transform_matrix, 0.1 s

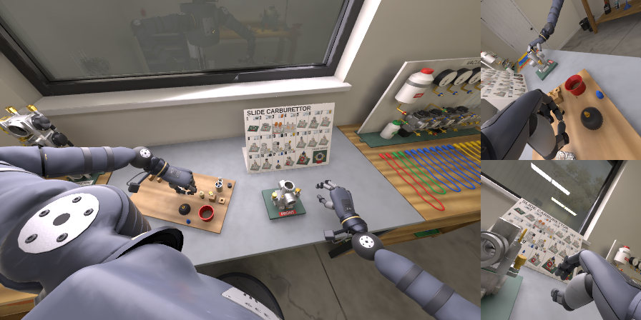R 566 -48 73, 50 51 -70, 63 34 70, 23, tips 15 28 124, 24 66 125, 6 66 126, -10 40 66, -21 39 60. L 284 401 54, 4 -8 -100, -42 90 -9, 0, tips 18 -35 106, 19 -55 108, 6 -44 71, -10 -41 63, -21 -39 57. Base. Head 32 48. Camera 116 42 632, 56 36 -74, 54 -84 0
right matrix: -0.592 0.631 0.501 0.566 0.791 0.338 0.509 -0.048 0.152 0.698 -0.700 0.073; gripper: 0.023; thumb: 0.015 0.028 0.124; index: 0.024 0.066 0.125; middle: 0.006 0.066 0.126; ring: -0.010 0.040 0.066; little: -0.021 0.039 0.060
left matrix: -0.904 -0.425 0.041 0.284 -0.427 0.901 -0.079 0.401 -0.003 -0.089 -0.996 0.054; gripper: 0.000; thumb: 0.018 -0.035 0.106; index: 0.019 -0.055 0.108; middle: 0.006 -0.044 0.071; ring: -0.010 -0.041 0.063; little: -0.021 -0.039 0.057
base: 0.000 0.000 0.000
head: 0.566 0.838

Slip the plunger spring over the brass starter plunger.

right matrix: -0.592 0.632 0.501 0.566 0.791 0.338 0.509 -0.048 0.152 0.698 -0.700 0.073; thumb: 0.014 0.028 0.124; index: 0.023 0.066 0.125; middle: 0.005 0.066 0.126; little: -0.022 0.039 0.060
left matrix: -0.850 -0.524 0.049 0.314 -0.526 0.847 -0.074 0.370 -0.003 -0.089 -0.996 0.071; thumb: 0.017 -0.036 0.105; index: 0.019 -0.053 0.107
